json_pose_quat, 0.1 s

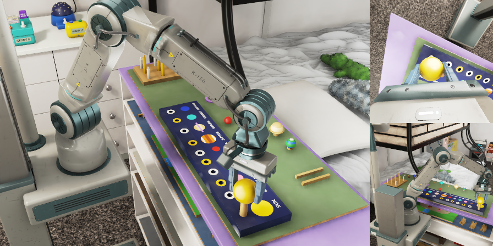R 355 -441 110, 0 1 -100, -44 90 1, 56. Base. Camera -50 -999 754, 34 76 -56, 91 -42 -1
{"arm": {"position": [0.355, -0.441, 0.110], "rotation": [0.003, -0.228, 0.974, 0.004], "gripper": 0.056}, "base": [0.000, 0.000, 0.000]}

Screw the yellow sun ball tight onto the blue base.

{"arm": {"position": [0.355, -0.441, 0.109], "rotation": [0.000, -0.038, 0.999, 0.002], "gripper": 0.055}}
